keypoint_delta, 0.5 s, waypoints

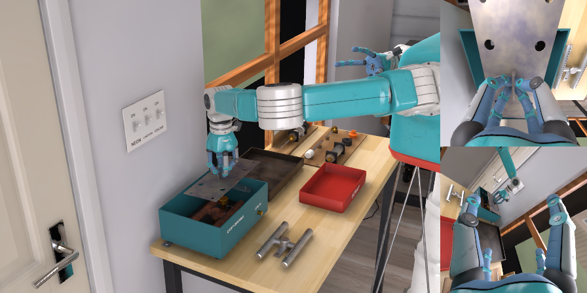R 386 475 1515, -88 7 -46, -47 -9 88, 126, tips 0 -73 123, 72 0 123, 0 72 123, -72 0 123. L -17 670 1263, 0 100 0, 97 0 23, 2, tips 0 7 121, 8 0 122, 0 -8 122, -8 0 122. Base. Camera 824, -2 42 91, 100 4 0

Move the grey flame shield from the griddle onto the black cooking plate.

R500500500 L566499610493499498502499499t500470471i460500451m500540451r542500448 B500500500
